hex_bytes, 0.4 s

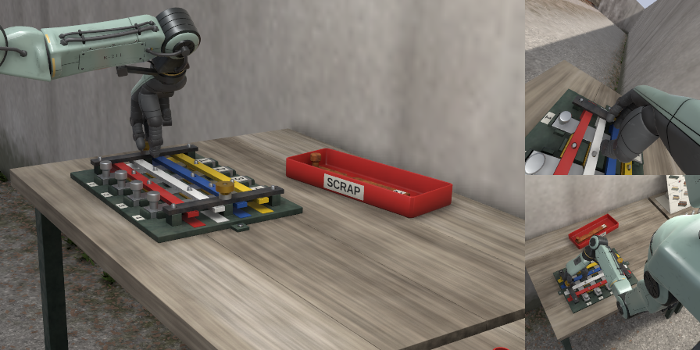R -212 440 1602, 0 100 1, -39 -1 92, 35, tips 19 27 148, 31 82 150, 7 80 148, -13 48 80. Base. Camera 501, 0 30 95, 100 -1 0

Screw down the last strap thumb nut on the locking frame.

8E490780B800800800A308008008007F980D80380E8358138008008007FC800800
